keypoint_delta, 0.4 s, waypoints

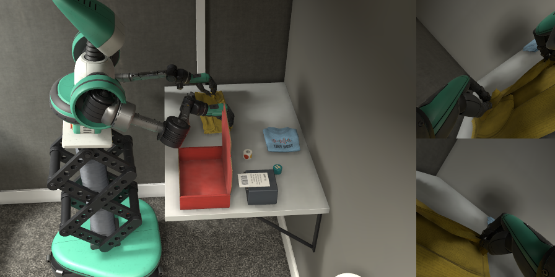R 95 1347 1880, 50 86 6, 86 -50 12, 0, tips 16 41 125, 21 53 126, 4 48 126, -13 47 122, -27 49 109. L 20 1325 2079, 50 87 5, -86 50 -11, 0, tips 16 -39 125, 22 -52 126, 9 -52 126, -13 -47 122, -27 -49 109. Base. Camera 1381, 0 61 79, 100 0 0

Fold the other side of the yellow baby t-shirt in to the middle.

R492508499509496502515488502t505540477i498476488m501487492r500500500l499501500 L487518497515493502513491502t505459476i496526487m497512493r500500500l500499500 B500500500
